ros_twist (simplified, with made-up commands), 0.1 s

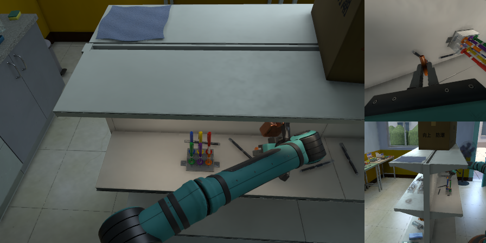R 691 -151 84, 14 62 -78, -74 58 33, 12. Base. Camera 69 -292 923, 53 41 -74, 58 -82 -4

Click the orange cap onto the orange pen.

twist: {linear: {x: -0.148, y: 0.192, z: 0.160}, angular: {x: 0.99, y: -0.91, z: 0.28}}
gripper: {position: 0.000}
cmd_vel: {linear: {x: 0.000, y: 0.000}, angular: {z: 0.00}}
